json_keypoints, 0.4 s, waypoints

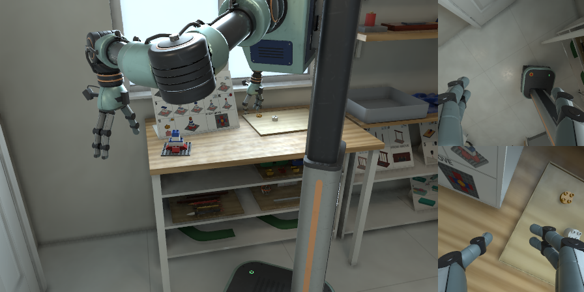R 303 -563 105, 14 -7 -99, -40 -92 1, 59, tips 0 -38 146, 12 38 146, -12 37 146. L 367 395 336, 0 0 -100, 0 -100 0, 126, tips 0 75 145, 12 -74 147, -12 -74 147. Base. Camera -182 1078 717, 34 -84 -43, -93 -37 -1
{"right": {"points": [286.4, -554.6, 223.8, 319.1, -527.3, 104.9, 287.8, -599.5, 105.8], "thumb": [0.0, -38.4, 145.5], "index": [11.5, 37.7, 146.4], "middle": [-11.5, 37.3, 146.4]}, "left": {"points": [367.7, 395.0, 455.9, 367.4, 321.9, 336.0, 367.5, 468.0, 335.8], "thumb": [0.0, 75.1, 145.4], "index": [11.5, -74.1, 146.5], "middle": [-11.5, -74.1, 146.5]}, "base": [0.0, 0.0, 0.000]}

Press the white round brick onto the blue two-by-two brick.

{"right": {"points": [200.4, -679.7, 187.2, 241.3, -663.9, 68.8, 189.9, -723.5, 69.2], "thumb": [0.0, -38.6, 145.6], "index": [11.5, 38.0, 146.3], "middle": [-11.5, 37.6, 146.3]}, "left": {"points": [367.5, 394.8, 456.1, 367.3, 321.8, 336.1, 367.4, 467.9, 336.1]}}
